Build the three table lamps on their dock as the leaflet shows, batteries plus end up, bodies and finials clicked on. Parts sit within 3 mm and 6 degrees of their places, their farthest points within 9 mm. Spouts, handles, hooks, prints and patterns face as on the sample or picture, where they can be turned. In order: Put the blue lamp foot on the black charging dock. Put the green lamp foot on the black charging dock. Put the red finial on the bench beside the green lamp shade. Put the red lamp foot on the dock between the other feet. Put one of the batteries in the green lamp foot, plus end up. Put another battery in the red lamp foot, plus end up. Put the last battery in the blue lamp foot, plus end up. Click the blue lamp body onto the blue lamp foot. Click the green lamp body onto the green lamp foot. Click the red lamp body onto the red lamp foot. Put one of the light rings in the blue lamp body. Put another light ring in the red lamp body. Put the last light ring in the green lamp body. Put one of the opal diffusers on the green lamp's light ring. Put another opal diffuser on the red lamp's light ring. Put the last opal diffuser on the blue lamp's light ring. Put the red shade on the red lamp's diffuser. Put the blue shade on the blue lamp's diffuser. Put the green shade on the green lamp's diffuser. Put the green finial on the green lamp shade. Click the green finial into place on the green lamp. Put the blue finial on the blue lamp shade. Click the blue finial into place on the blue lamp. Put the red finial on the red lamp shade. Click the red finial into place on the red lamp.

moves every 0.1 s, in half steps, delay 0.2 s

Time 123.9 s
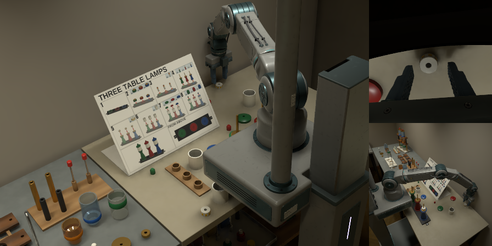C535 R523774710500600500580500560051e537670636

R500522500
R500510500
R500502500
R500500500500500500472
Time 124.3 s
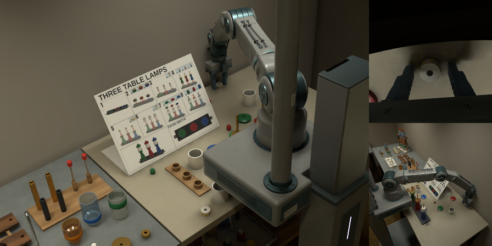C535 R523779710500600500580500560051e537674637

hold
hold
hold
R500500500
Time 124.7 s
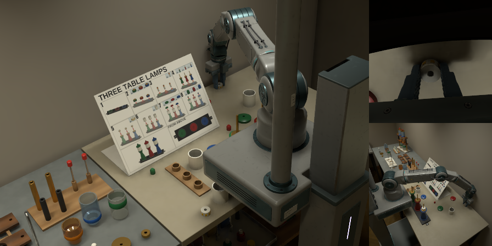C535 R523779710500600500580500560028e537674637

R500500500500500500492
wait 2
R499480498
R499458492500498500500
R501430474
R502416453500496500500
R502410434500492500500
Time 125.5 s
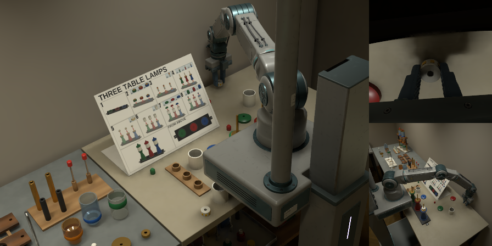C535 R523772708500600500580500560028e537666635

R501416419500490500500
R502426408498490501500
R504432403497490499500
R505440399497490499500
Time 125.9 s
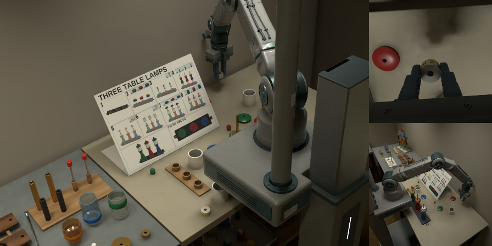C535 R523755693500600501576500565028e538640626

R502442397500490500500
R502444397500490500500
R504444397497490499500
R504446397497490499500
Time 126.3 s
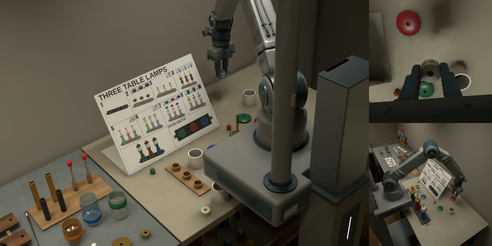C535 R524743672500600501571499570028e540621612

R504446397498490501500
R504444397500490500500
R505444399497490499500
R502448404497492499500
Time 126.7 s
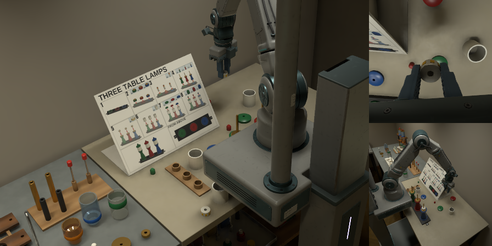C535 R524732651500600501566500575028e542607595

R504454414
R502464434500498500500
R501476455
R500488477
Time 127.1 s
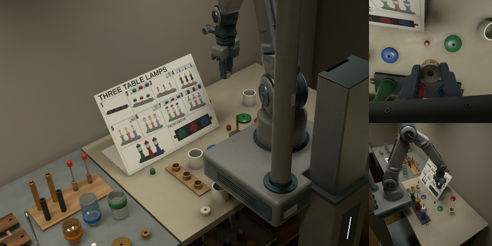C535 R525722633500600500563500577028e546598579

R500494489
hold
hold
hold
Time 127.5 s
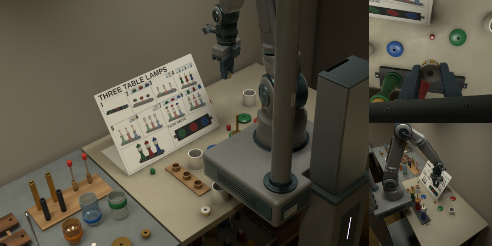C535 R525720630500600500563500578028e546596575

B496500500
B484500500
B468500500
B453500501
B444500501
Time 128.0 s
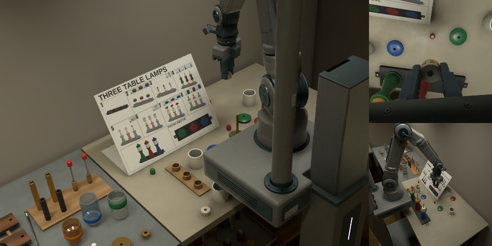C535 R527721628500600500563500578028e550596571

B441500501
B445500501
B454500501
B468500501
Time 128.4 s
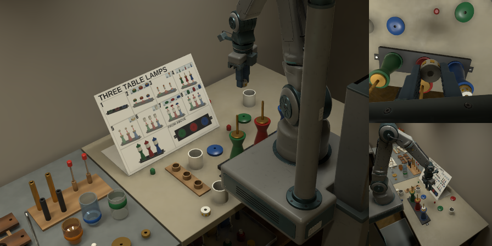C535 R541720609500600500563500578028e564596552

B485500500
hold
hold
hold
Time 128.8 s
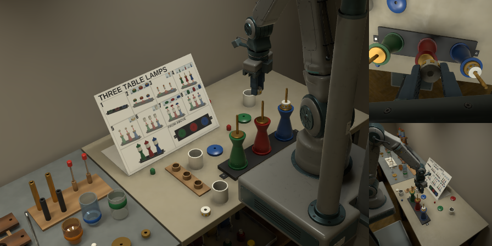C535 R548720600500600500563500578028e569596545

hold
hold
hold
hold
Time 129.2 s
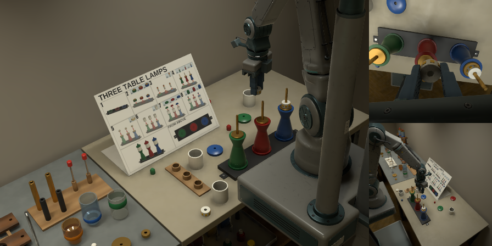C535 R547720600500600500563500578028e569596546

hold
R504496486
R505494473
R506496468
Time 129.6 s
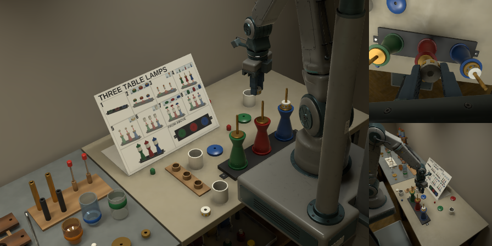C535 R547720600500600500563500578028e569596545

R506504475
R504506488
R502504495
hold
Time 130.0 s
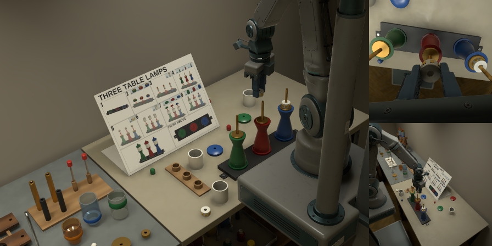C535 R548720595500600500563500578028e570595541

hold
hold
R507504495
R512510492
R514514491
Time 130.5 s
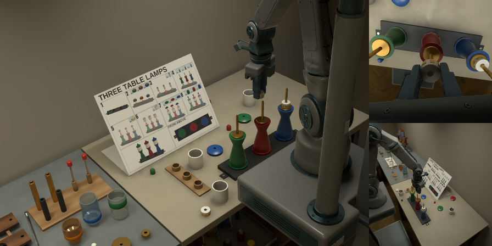C535 R549721594500600500563500578028e570595541

R511514494
R505516496
R502516499
R500512500
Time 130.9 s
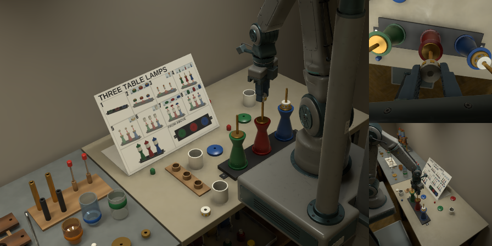C535 R551723593500600500563500578028e570595543

R500506500
hold
hold
hold
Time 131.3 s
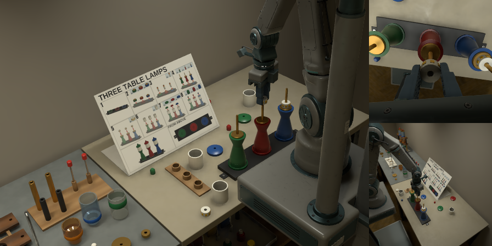C535 R551725593500600500563500578028e569596544

R500518500
R500540500
R500562500
R500570500500502500500
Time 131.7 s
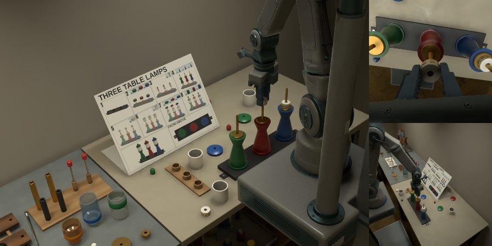C535 R551729593500600500563500578028e568597547

R500562500
R501546502
R500526500
R500512500500500500516
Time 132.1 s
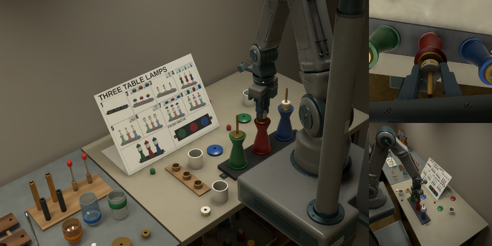C535 R551741593500600500564500577028e564603559

hold
hold
hold
hold
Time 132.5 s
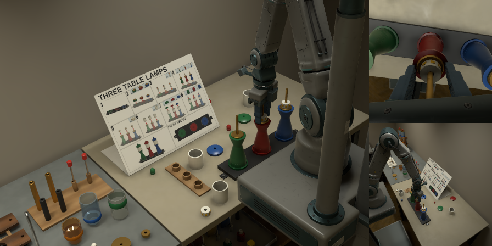C535 R551743593500600500564500577044e564604560

hold
hold
R500480500
R500456500500500500506
R497424499
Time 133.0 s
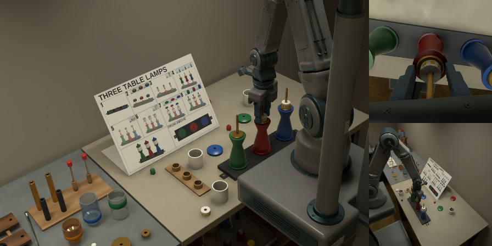C535 R551743593500600500564500577044e564603559

R496402495
R490390489500502500500
R481390483500506500500
R467404473500506500500
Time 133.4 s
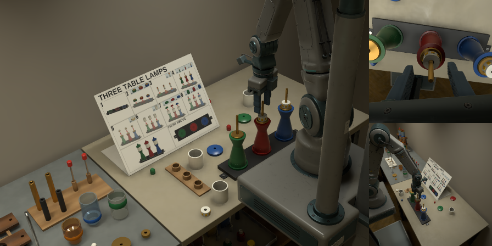C535 R550726592500600500564500577050e570595542

R455426463500506500500
R443462448498506501500
R433496441498506501500
R426528435498506501500
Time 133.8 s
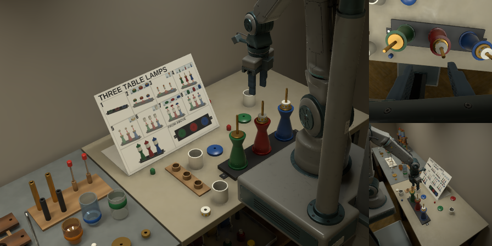C535 R543709586500600501567499574050e573591526

R425548433500508500500
R428558428500508500500
R432558427500508500500
R435558423498508501500
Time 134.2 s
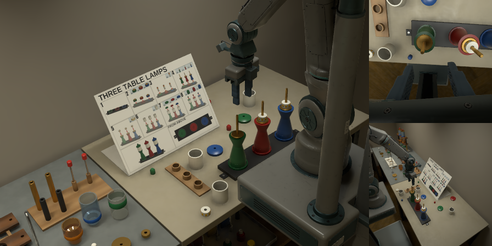C535 R529715573500600501571500571050e568592529

R440558421498508501500
R444558418498508501500
R447558415500508500500
R450558412500508500500
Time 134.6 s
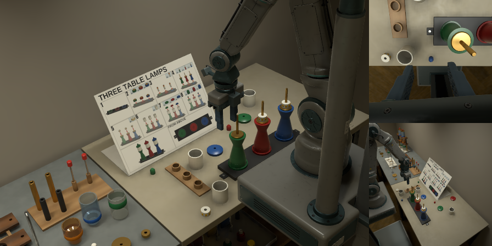C535 R515727557500600500574500567050e556595534

R452560413501508502500
R457566415499508503500
R461574420498506501500
R465584432500504500500
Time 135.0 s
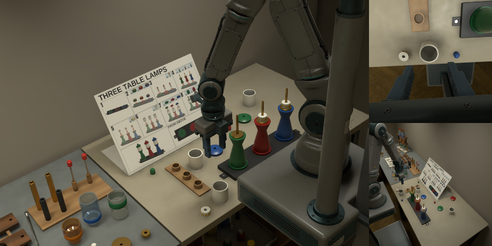C535 R505739540500600500578500563050e539601533

R472592444500504500500
R479596459
R486592473
R493572486
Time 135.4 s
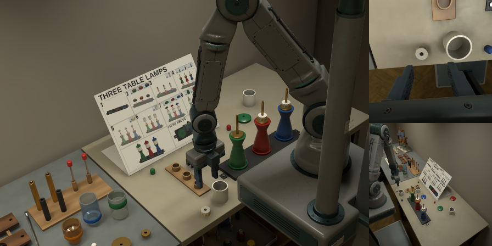C535 R498757526500600500580500560050e517614525

R498548494
R500526500
R500512500
R500504500
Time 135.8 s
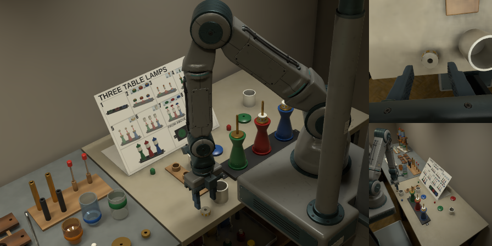C535 R497770524500600500580500560050e506624523

hold
hold
hold
R500516500
R500532500
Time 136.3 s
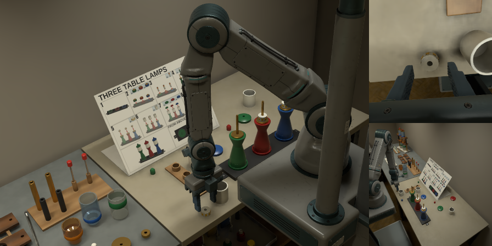C535 R497771524500600500580500560050e506625523

R500538500
R500532500
R500522500
R498512501
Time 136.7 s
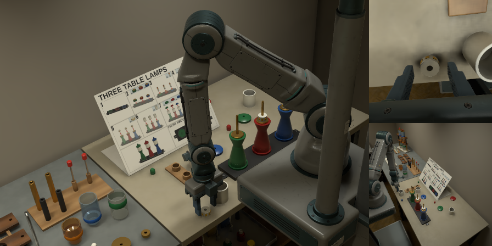C535 R497777524500600500580500560050e501631522

hold
hold
R502498499500500500473
hold
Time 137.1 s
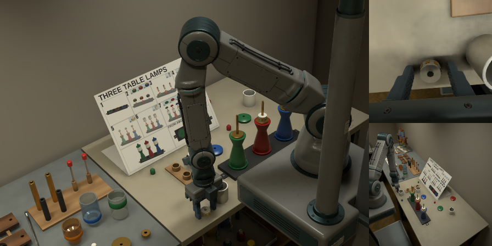C535 R497779524500600500580500560050e500633522

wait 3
R500500500500500500492
hold
hold
R501480504
R503456508500502500500
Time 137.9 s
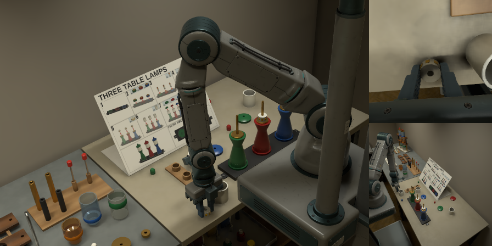C535 R497779524500600500580500560028e500632522

R512424521
R519406536500504500500
R528400554500506500500
R533404565500508500500
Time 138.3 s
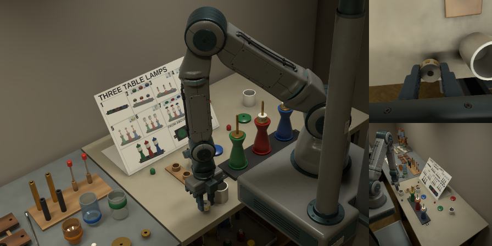C535 R498768526500600500580500559028e511620526

R538410571500508500500
R539414575500508500500
R542420578500508500500
R542422583500510500500
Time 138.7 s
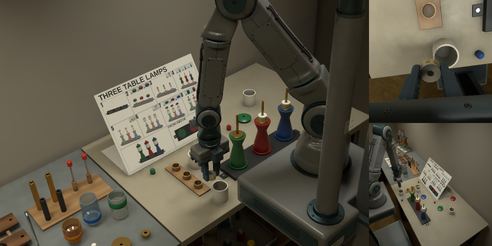C535 R505749540500600500584500555028e534605536

R542424583499508498500
R542424583499508498500
R542426583500508500500
R543428585500508500500
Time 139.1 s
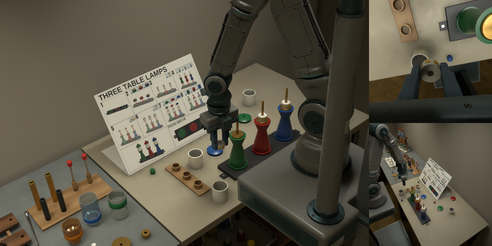C535 R514733556500600500587500550028e555597538

R543438580
R539456573502502499500
R528486554
R516510535
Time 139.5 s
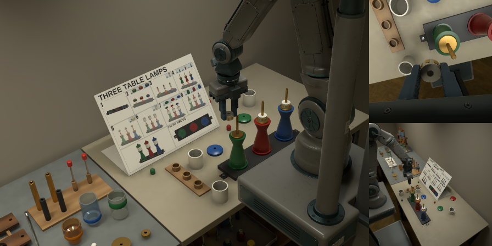C535 R523719572500600499589501546028e565593534

R506518517
R502512506
hold
hold
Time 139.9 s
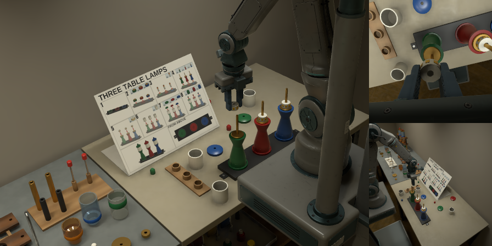C535 R526720579500600500589500546028e564594537

R500502500
hold
hold
R506502492
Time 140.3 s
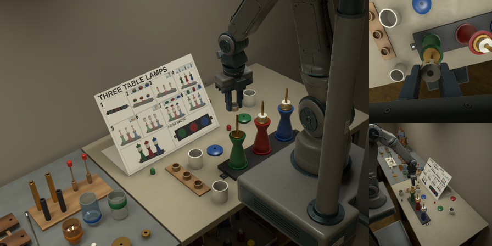C535 R526721579500600500589500546028e564594537

R511506483
R510510481
R506514487
R502516495
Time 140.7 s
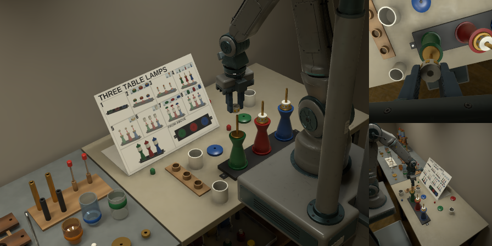C535 R527722577500600500589500546028e565594536

R502516499
R502512499
hold
R500502500
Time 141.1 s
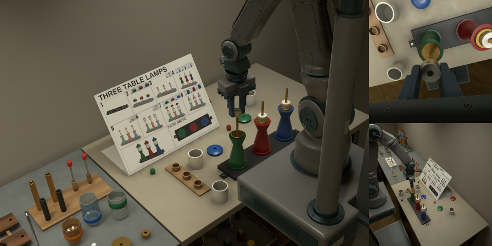C535 R528725575500600500589500546028e563595538

hold
hold
R500520500
R500540500
R500562500
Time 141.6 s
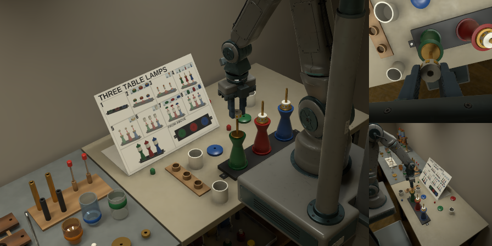C535 R528725575500600500589500546028e563595539

R500568500e462530562
R500562500e466530554
R501546502
R500526500
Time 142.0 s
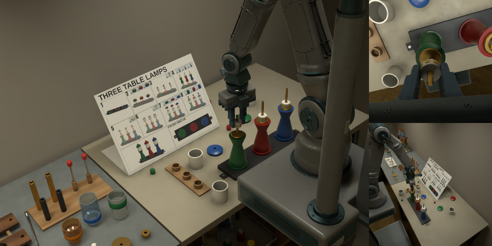C535 R528738575500600500589500546028e555601551

R500512500500500500516
hold
hold
hold
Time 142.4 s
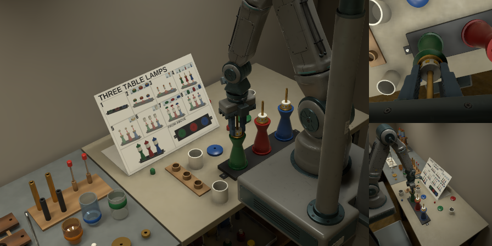C535 R528743575500600500589500546044e553603553

hold
hold
R500482500
R499460498500500500527
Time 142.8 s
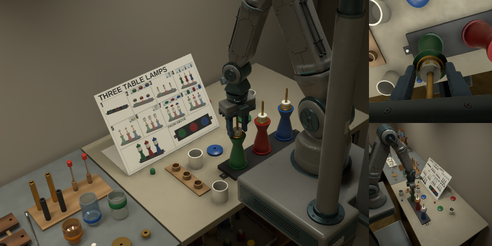C535 R528743575500600500589500546044e553603553

R497430492
R494412483500498500500
R484416467500494500500
R476438449500492500500
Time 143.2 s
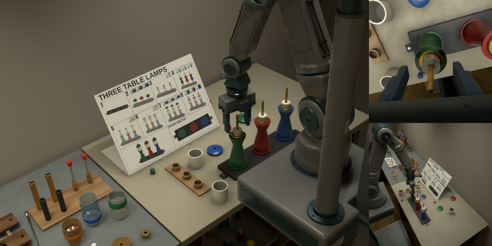C535 R527733575500600500589500546071e561597543

R465472430500492500500
R457500415499492498500
R455528410497492499500
R457548413498492501500
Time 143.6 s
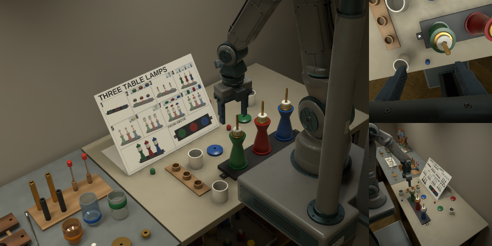C535 R522723563500600501586500550071e564593531

R465568423498490501500
R469582435500490500500
R476596451500492500500
R481602464500492500500
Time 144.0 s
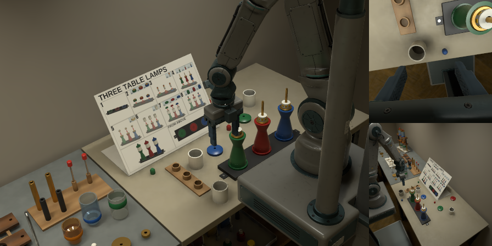C535 R514733546500600500583500556071e550598536

R490600478
R493590487
R498568494501500502500
R499544498
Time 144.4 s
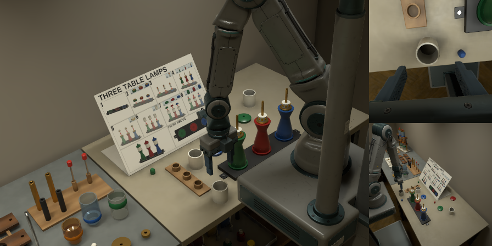C535 R510754540501600500580499560071e525610537

R500524500
hold
R500504500
hold
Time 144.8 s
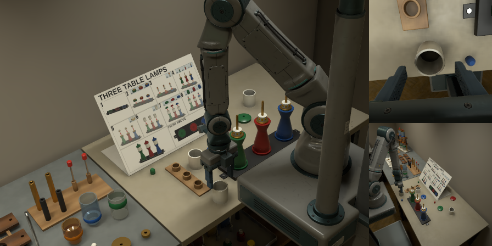C535 R510762539500600500580500560071e517616535

hold
hold
R500512500
R500526500
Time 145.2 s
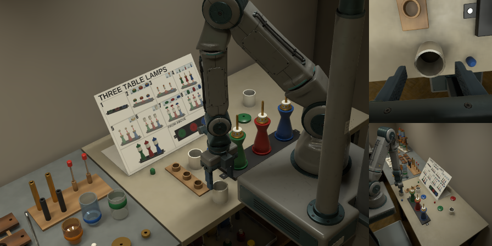C535 R510763539500600500580500560071e517616535

R498540501
R498546501
R500540500
R500528500
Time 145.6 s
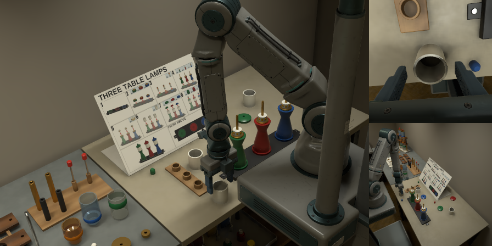C535 R510770539500600500580500560071e510623535

R500514500
hold
R500502500
R500502500500500500476
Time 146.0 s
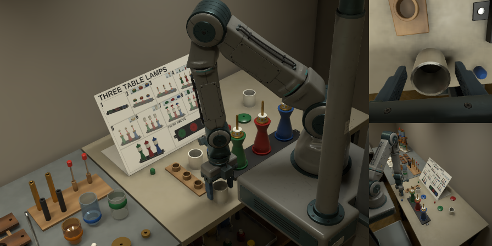C535 R509773539500600500580500560071e507627535

hold
hold
R502498499500500500496
hold
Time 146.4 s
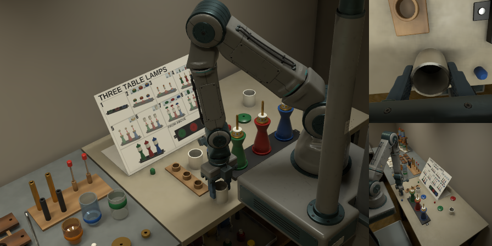C535 R509774539500600500580500560050e506627535

hold
hold
R501482502
R501460502
R501428504
